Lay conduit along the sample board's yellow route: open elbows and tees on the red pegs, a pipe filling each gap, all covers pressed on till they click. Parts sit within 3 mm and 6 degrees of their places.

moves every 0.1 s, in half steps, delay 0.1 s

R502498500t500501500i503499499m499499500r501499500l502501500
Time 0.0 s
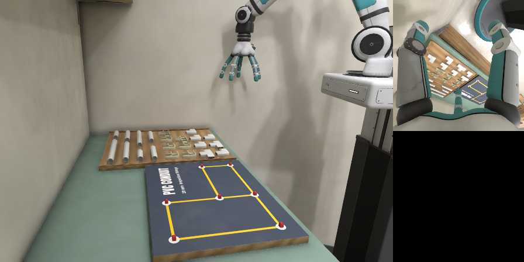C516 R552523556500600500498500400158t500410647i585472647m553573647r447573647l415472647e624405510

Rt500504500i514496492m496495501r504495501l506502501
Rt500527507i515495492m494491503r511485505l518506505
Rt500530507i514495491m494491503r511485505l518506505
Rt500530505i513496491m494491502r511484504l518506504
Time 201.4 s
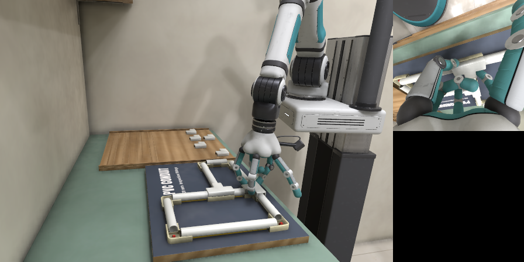C516 R543583418495600499413496450043t500488645i611464630m529539646r483523647l520506593e579436467

Rt500489499m510514500r495507499
Rt500495501m503504500r497504500
Rt500502502m498498500r499501501
Rm496495500r501500501
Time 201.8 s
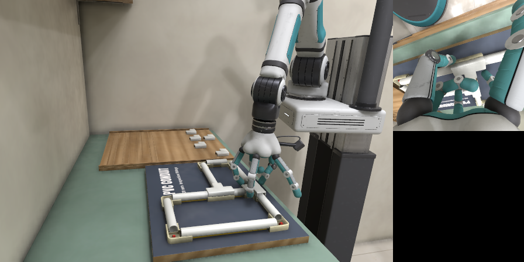C516 R543583418495600499413496450066t500478645i611464630m538551647r478530646l520506593e579436467

Rt500503501
Rr501499500
Rm499499500
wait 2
R502484502
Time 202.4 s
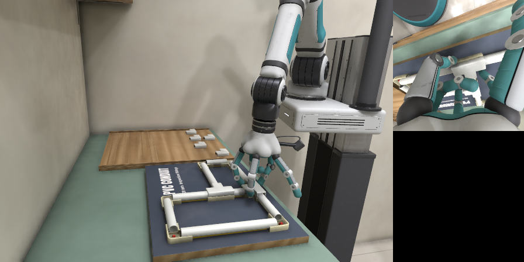C516 R543583418495600499413496450059t500481647i611464630m534547647r478530647l520506593e579436467

R504470502
R516474503500500496500
R528486506500500494500
R528498506500500494500
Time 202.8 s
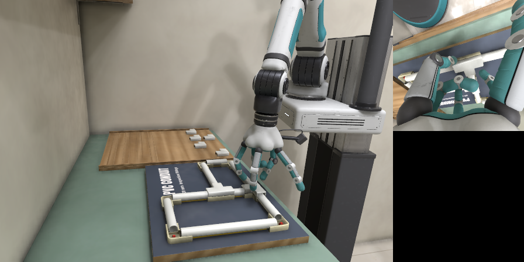C516 R545578418497600499413497450059t500481647i611464630m534547647r478530647l520506593e581434469

R522506506
R512514503500500498500
R504520502
R502522502
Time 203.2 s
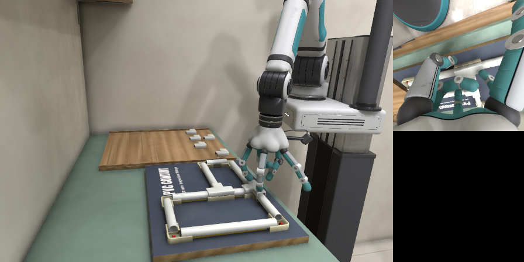C516 R548579418499600499413499450059t500481647i611464630m534546646r478529646l520506593e582434469

R504524504m500501501r501502502
R504522504m500502502r502503503
R504518506504500494500m499503503r505503503
R504502506m498503502r507503502
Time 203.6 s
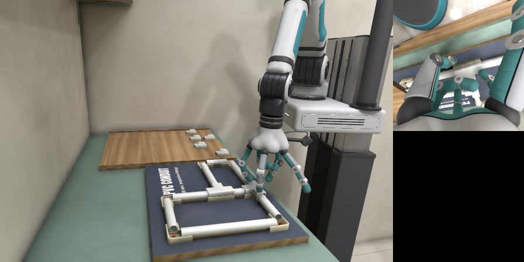C516 R548580418497600498413496450057t500481647i611464630m534545646r478528645l520506593e582434469

R504486504m498504502r508504502
R502486502
Rm501499499r495499499
R500496504r494498499
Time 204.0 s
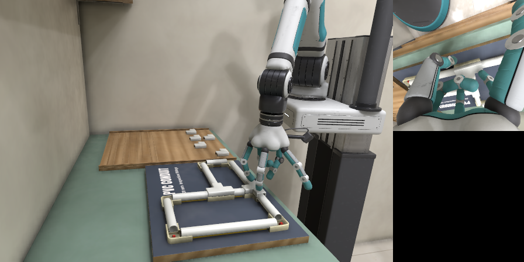C516 R549578418499600500413499450059t500481647i611464630m532549648r485532647l520506593e583434470

hold
R500496504500498500500r498500500
R497486518500488500500
R494476536500474500500
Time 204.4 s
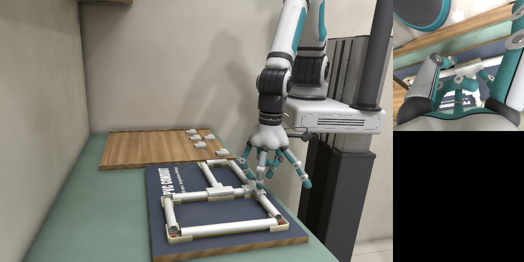C516 R548577420500600500415500447059t500481647i611464630m533547647r479530646l520506593e583433472

R486480561500452500500
R480490583500434500500
R478496591500426500500
R478498591500424500500
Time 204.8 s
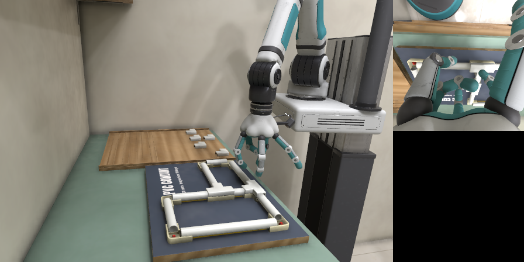C516 R544574436500600499447499415059t500481647i611464630m533547647r479530646l520506593e584429481

R478500591502426502500
R478500591502426502500
R478498589502426500500
R478498589502428500500
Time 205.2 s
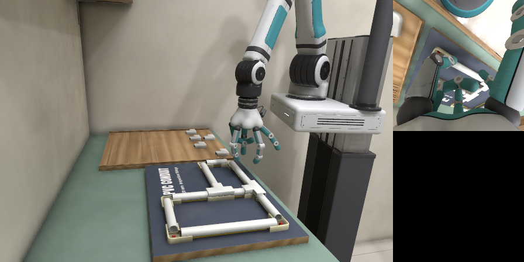C516 R539574453500600499495499400059t500481647i611464630m533547647r479530646l520506593e584427488

R478500589502428502500
R480500587500428502500
R478498587500430502500
R478500587502430502500
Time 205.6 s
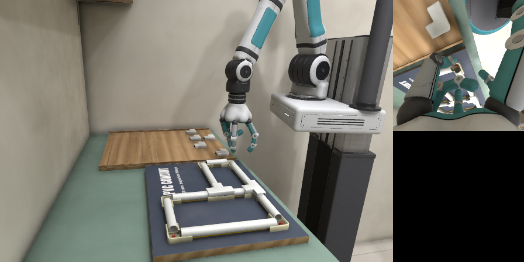C516 R534574472500600499548499412059t500481647i611464630m533547647r479530646l520506593e584426495

R481506577504436500500
R486514563502448500500
R489526543502464502500
R494534526502480502500
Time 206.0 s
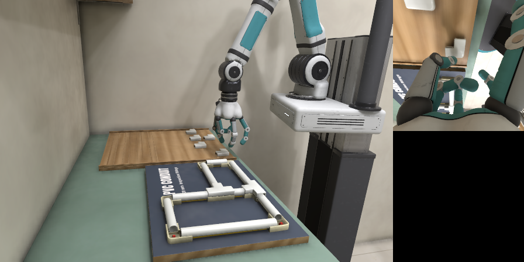C516 R530577488500600499580499441059t500481647i611464630m533547647r479530646l520506593e581426500

R499526512
R500510504
hold
R502498502500500500500
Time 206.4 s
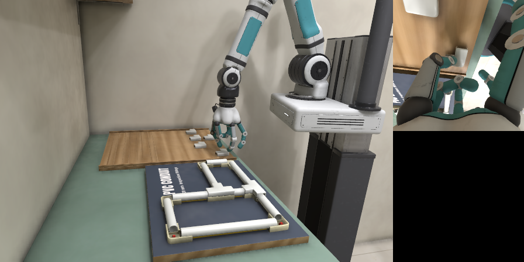C516 R529581490500600500584500445059t500481647i611464630m533547647r479530646l520506593e575428500

hold
Rt500496500m498496500r502497500
Rt500488500m494490501r503495500
Rm494490501
Rm493491501r502497500
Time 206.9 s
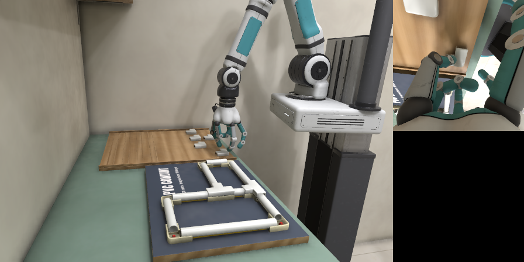C516 R529581490500600500584500445058t500477647i611464630m531543647r480528646l520506593e575428500

Rm493490500
Rm493490499
Rm493490499
hold
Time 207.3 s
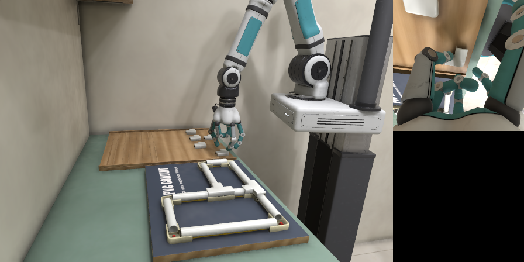C516 R529581490500600500584500445051t500470647i611464630m523531648r482525646l520506593e575428500

hold
hold
R502510502
R502522502
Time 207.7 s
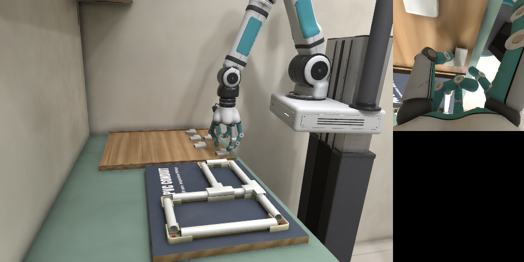C516 R529581490500600500584500445045t500470647i611464630m518525647r482525646l520506593e575428500

R502524502
R502520502
R502514502
R502508502
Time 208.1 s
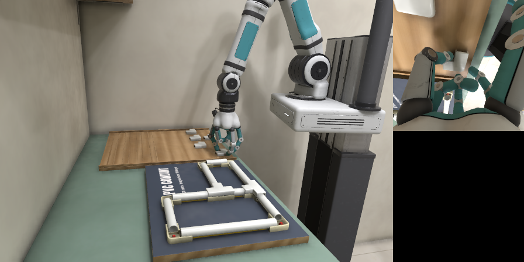C516 R530586490500600500584500445045t500470647i611464630m518525647r482525646l520506593e570430499

hold
hold
hold
Rt500508500m495493500r505493500
hold
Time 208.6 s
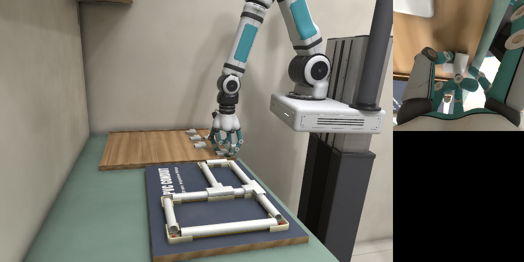C516 R530587490500600500584500445045t500470647i611464630m518525647r482524646l520506593e568431499

hold
hold
Rt500503499m497497499r503497499
Rt500505498m496497498r504496499
Rt500507498m495496497r505495498
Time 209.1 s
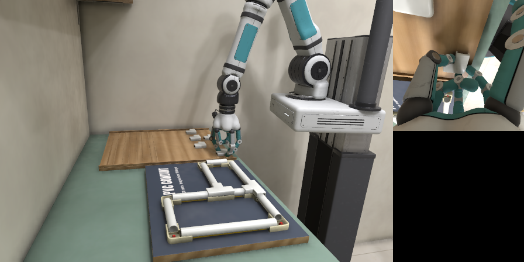C516 R530587490500600500584500445032t500476647i611464630m514519647r486519647l520506593e568431499

Rt500508498m495495497r505494498
Rt500508497m494494496r506493496
Rt500508496
hold
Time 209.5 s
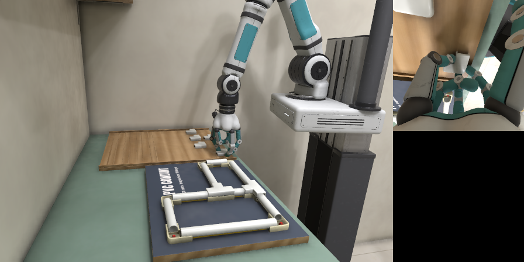C516 R530587490500600500584500445030t500477647i611464630m514519647r486519648l520506593e568431499

hold
R502486500
R502468498
R505446480
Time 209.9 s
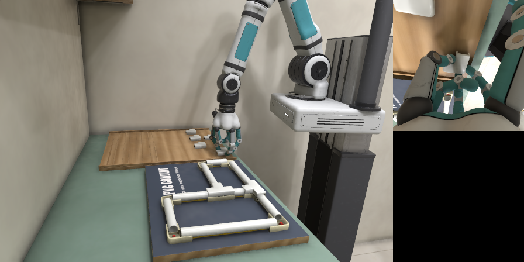C516 R530585489500600500584500445030t500477647i611464630m514519647r486519647l520506593e570430499

R509432457
R515448423
R517472393
R518490379
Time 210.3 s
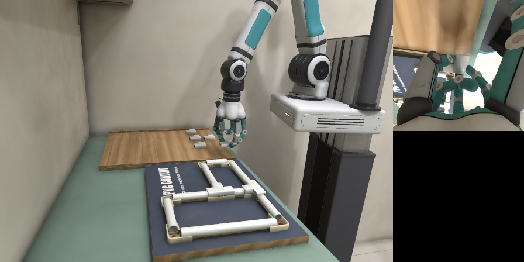C516 R532574476499600500584501445030t500477647i611464630m514519647r486519647l520506593e582426498

R521498377
R523500377
R522500379
R520500379
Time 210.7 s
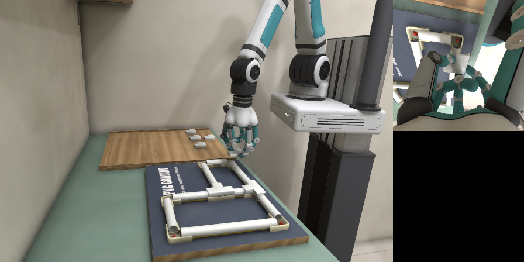C516 R537573446500600501584501445030t500477647i611464630m514519647r486519647l520506593e582428485

R520500379
R521500377
R523500377
R523500377
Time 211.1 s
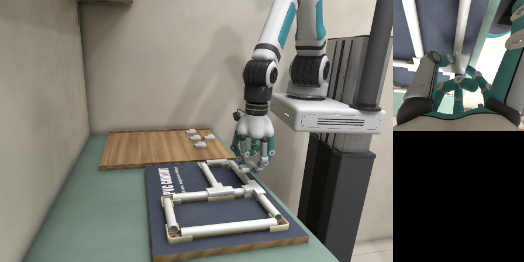C516 R541573422500600501584501445030t500477647i611464630m514519647r486519647l520506593e581431475

R520500379
R520500379
R520502381
R517506399
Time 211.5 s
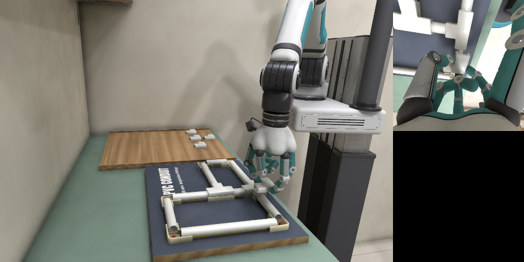C516 R546573394500600501584501445030t500477647i611464630m514519647r486519647l520506593e581439461

R513514425
R509522455
R504524478
R502514494
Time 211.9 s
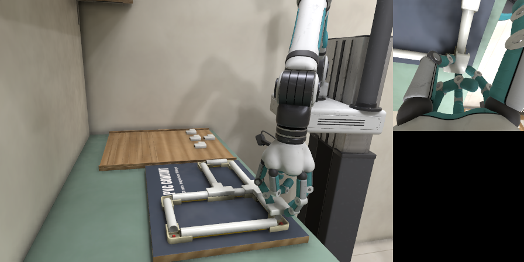C516 R548577380500600501584500445030t500477647i611464630m514519647r486519647l520506593e581447451

R502504500
hold
hold
R500504502498496502500
R500508502496492502500
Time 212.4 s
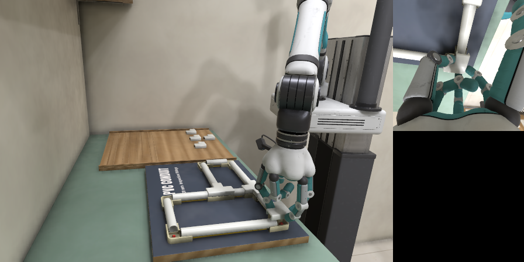C516 R549579379500600500584500445030t500477647i611464630m514519647r486519647l520506593e580448449

R502510502
R502512502
R502510502
R500506502
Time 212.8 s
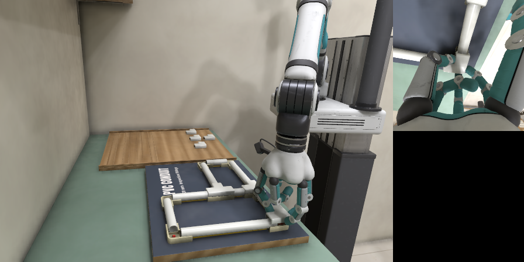C516 R548581379499600498586500448030t500477647i611464630m514519647r486519647l520506593e580449449

R500504502
hold
hold
Rt500487500m505507500r495507500
Rt500488498m505506499r496506499
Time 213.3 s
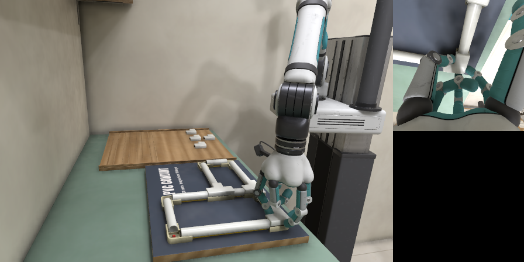C516 R548582379499600498586500448030t500477647i611464630m514519647r486519647l520506593e580450448

Rt500490496m504506499r496506499
Rt500495499m503505500r497505500
Rt500501502m501502501r499502501
Rt500503503m500500501r500500501
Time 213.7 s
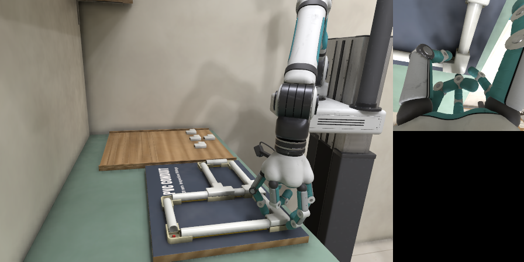C516 R548583379499600498586500448047t500466644i611464630m518525646r482525646l520506593e580450448

hold
Rt500503500
hold
hold
R502484502
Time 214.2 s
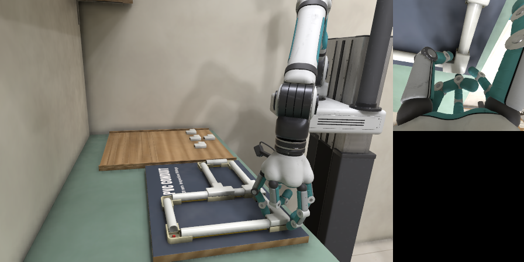C516 R548583379499600498586500448045t500469647i611464630m518525647r482525647l520506593e580450448

R498470504
R485474513502500500500
R470486522
R471498520502500498500
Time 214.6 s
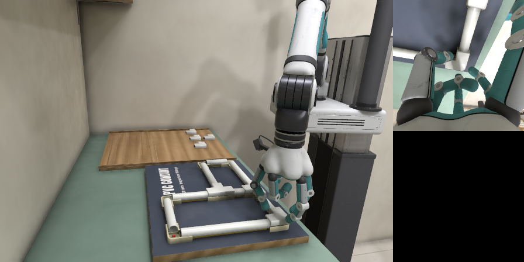C516 R547578380499600499586500448045t500470646i611464630m518525647r482525647l520506593e580448450

R479506515
R489516509
R498520504
R500526504r498500500
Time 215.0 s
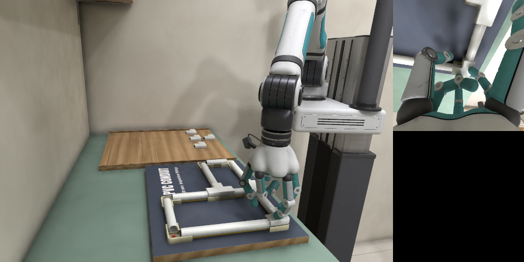C516 R542579383500600499586499448045t500470646i611464630m518525646r483525647l520506593e577448451

R500528506m499501501
R500528506m499502503r496502502
R498522506m497501502r495503503
R497504508m495501502r496502503
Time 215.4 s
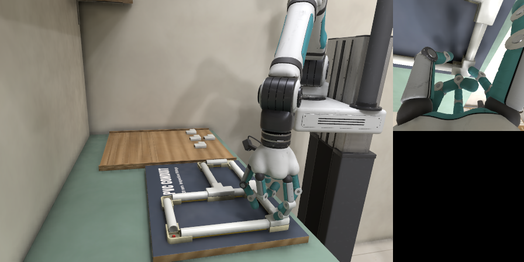C516 R542580382501600498586498449043t500470646i611464630m518523645r483523645l520506593e576449450

R497486508m494501502r497502503
R500484504
Rm503500500r502499499
R502496504
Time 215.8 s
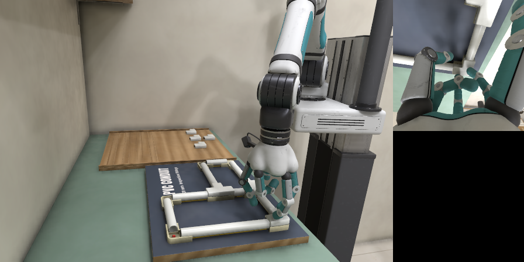C516 R542578383501600499586499448045t500470646i611464630m513525647r480526648l520506593e577448451

hold
R500496506r501500500
R498486522
R495476548
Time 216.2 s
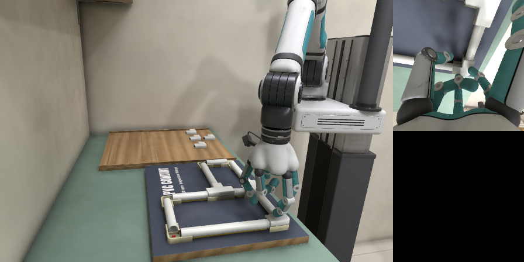C516 R542578383500600500586500448045t500470646i611464630m517525647r482525646l520506593e577447452

R490478584
R486488611
R485496625
R485498625
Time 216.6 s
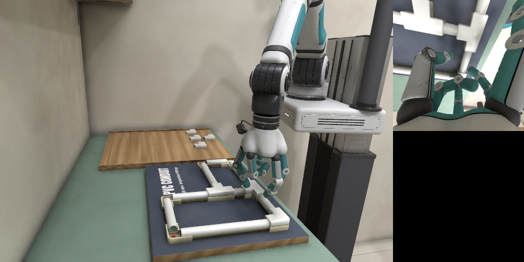C516 R539574400500600499586500448045t500470646i611464630m518525647r482525647l520506593e578439462

R485498625502502500500
R485500625
R483500625
R483498625
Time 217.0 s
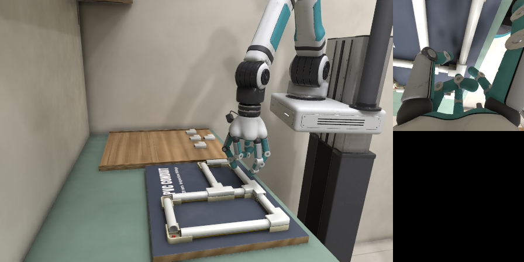C516 R535574431500600499585499447045t500470646i611464630m518525647r482525647l520506593e579431479

R485498625
R485500623
R483500625502502500500
R483498625
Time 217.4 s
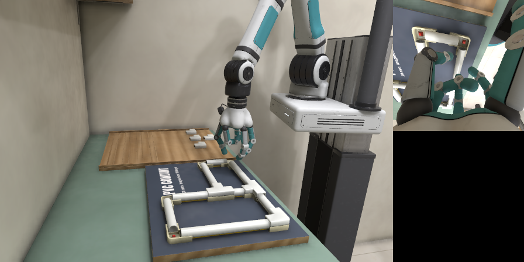C516 R532574455500600499585499447045t500470646i611464630m518525647r482525647l520506593e580428489

R483498625
R483498625
R483498625502502502500
R483500625
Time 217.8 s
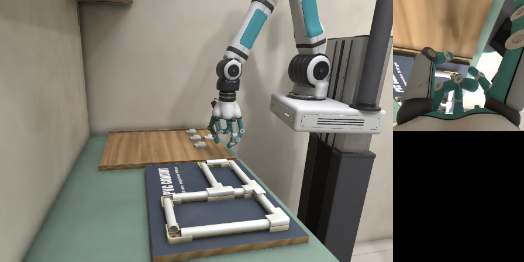C516 R528574482501600499585499447045t500470646i611464630m518525647r482525647l520506593e580426499

R483500625
R483498625
R481498627
R481500623
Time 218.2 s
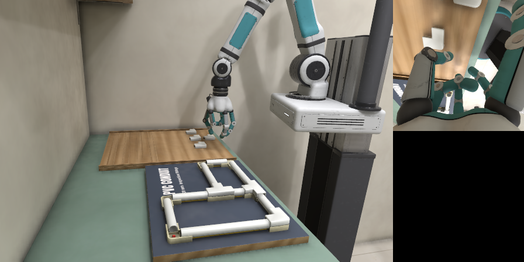C516 R524574510500600499584499446045t500470646i611464630m518525647r482525647l520506593e579426508

R485510605502502500500
R490518582
R492528552
R494534526
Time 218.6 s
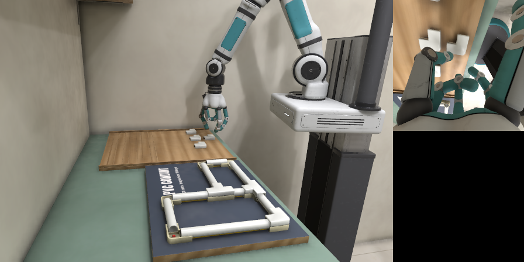C516 R521576533500600498584499445045t500470646i611464630m518525647r482525647l520506593e574429517

R497522510
hold
hold
hold
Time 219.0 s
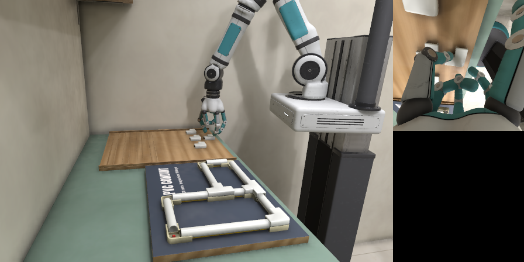C516 R520581536500600499584500445045t500470646i611464630m518525647r482525647l520506593e569431520

R502510502
R502522502
R500524502
R500520502
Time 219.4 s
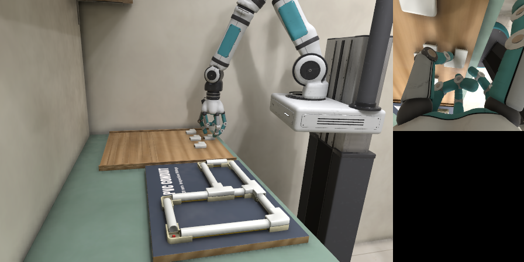C516 R520584536500600499584500445045t500470646i611464630m518525647r482525647l520506593e567432520

R502514500
R502508500
hold
hold
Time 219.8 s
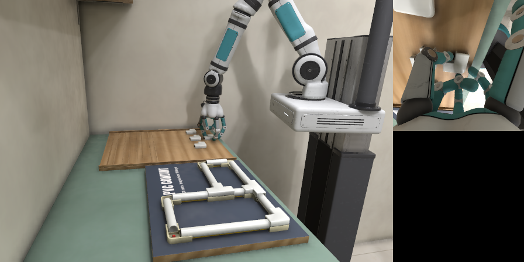C516 R520587536500600500584500445045t500470646i611464630m518525647r482525647l520506593e564434521

hold
hold
Rt500508500m496493500r505493500
hold
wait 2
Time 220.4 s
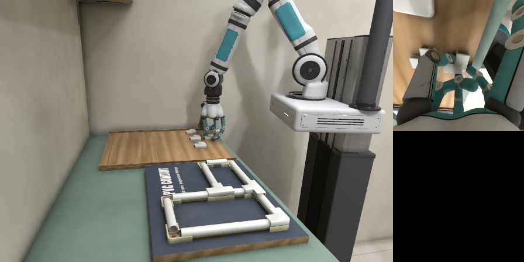C516 R520587536500600500584500445033t500476647i611464630m515520647r486520647l520506593e564434521

Rt500503500m497497499r502496499
Rt500505499m496496498r503495498
Rt500507498m494496497r504494497
Rt500507497m494495497r505494496
Rt500508496m493494496r506493495
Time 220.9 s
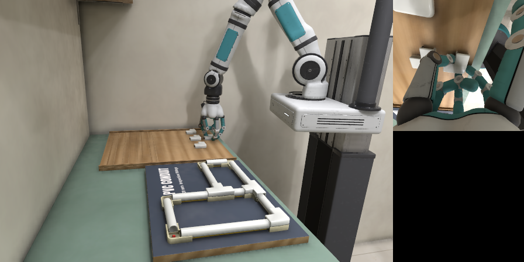C516 R520587536500600500584500445031t500477647i611464630m514519647r486519647l520506593e564434521

Rr507492495
hold
hold
R502486500
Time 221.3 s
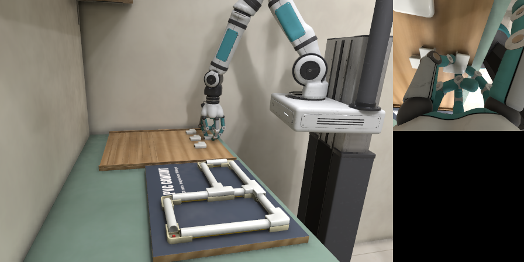C516 R520587536500600500584500445030t500477647i611464630m513519647r486519647l520506593e564434521

R502468498500502500500
R501446490500514500500
R498432476500530500500
R495446454500552500500
